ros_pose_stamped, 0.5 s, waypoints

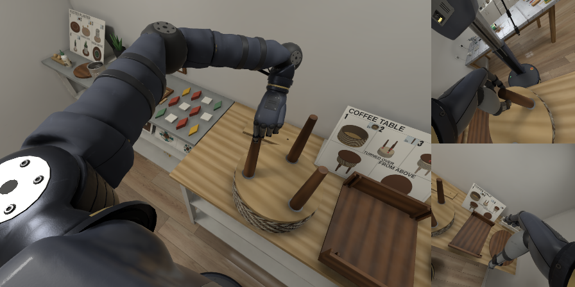R 442 -304 1451, 0 0 -100, 100 0 0, 96, tips 15 -12 123, 21 106 124, 4 106 125, -13 107 122, -28 104 102. L 512 187 1173, 0 1 -100, 96 27 0, 16, tips 15 -25 124, 15 -68 126, 7 -45 63, -10 -42 56, -22 -42 51. Base. Head 37 52. Camera 111 45 1642, 49 37 -78, 60 -80 0
right_pose: {position: {x: 0.4424, y: -0.3039, z: 1.4512}, orientation: {x: -0.707, y: -0.707, z: 0.000, w: 0.000}}
right_gripper: {position: 0.0960}
right_thumb: {thumb_x: 0.0149, thumb_y: -0.0121, thumb_z: 0.1231}
right_index: {index_x: 0.0211, index_y: 0.1056, index_z: 0.1242}
right_middle: {middle_x: 0.0040, middle_y: 0.1063, middle_z: 0.1253}
right_ring: {ring_x: -0.0125, ring_y: 0.1067, ring_z: 0.1216}
right_little: {little_x: -0.0281, little_y: 0.1044, little_z: 0.1022}
left_pose: {position: {x: 0.5117, y: 0.1865, z: 1.1727}, orientation: {x: -0.606, y: -0.796, z: -0.003, w: 0.002}}
left_gripper: {position: 0.0161}
left_thumb: {thumb_x: 0.0150, thumb_y: -0.0253, thumb_z: 0.1240}
left_index: {index_x: 0.0149, index_y: -0.0679, index_z: 0.1257}
left_middle: {middle_x: 0.0066, middle_y: -0.0450, middle_z: 0.0627}
left_ring: {ring_x: -0.0100, ring_y: -0.0424, ring_z: 0.0562}
left_little: {little_x: -0.0216, little_y: -0.0415, little_z: 0.0510}
base: {forward: 0.0000, left: 0.0000, turn_left: 0.000}
head: {pan: 0.648, tilt: 0.902}

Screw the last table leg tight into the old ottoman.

right_pose: {position: {x: 0.4422, y: -0.3031, z: 1.4508}, orientation: {x: -0.707, y: -0.707, z: 0.000, w: 0.000}}
right_thumb: {thumb_x: 0.0149, thumb_y: -0.0120, thumb_z: 0.1231}
left_pose: {position: {x: 0.5117, y: 0.1874, z: 1.1728}, orientation: {x: -0.142, y: -0.990, z: -0.003, w: -0.001}}
left_gripper: {position: 0.0189}
left_thumb: {thumb_x: 0.0154, thumb_y: -0.0229, thumb_z: 0.1241}
left_index: {index_x: 0.0149, index_y: -0.0701, index_z: 0.1257}
left_middle: {middle_x: 0.0066, middle_y: -0.0429, middle_z: 0.0711}
left_ring: {ring_x: -0.0100, ring_y: -0.0404, ring_z: 0.0622}
left_little: {little_x: -0.0209, little_y: -0.0388, little_z: 0.0579}
head: {pan: 0.647, tilt: 0.901}
